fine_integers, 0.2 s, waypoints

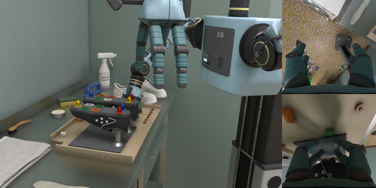R 347 -316 959, 33 37 -87, -75 67 0, 24, tips 19 -20 131, 19 20 131, -19 20 131, -19 -20 131. L 430 388 1312, 0 0 -100, 0 -100 0, 112, tips 19 66 131, 19 -66 131, -19 -66 131, -19 66 131. Base. Camera 574 853 1413, -23 -93 -28, -97 23 3
34725,-31614,95933,-10851,24171,2862,2381,1855,-1997,13090,1857,2004,13100,-1857,2009,13075,-1857,-1986,13096,42984,38765,131172,31412,20,-20,11170,1857,6610,13104,1857,-6614,13101,-1857,-6613,13101,-1857,6612,13102,0,0,0

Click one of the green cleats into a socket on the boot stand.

34580,-31572,95390,-10926,24059,2929,2748,1855,-2197,13090,1857,2204,13100,-1857,2209,13075,-1857,-2186,13096,42987,38767,131169,31413,20,-20,11170,1857,6610,13104,1857,-6614,13101,-1857,-6613,13101,-1857,6612,13102,-9,-7,-1
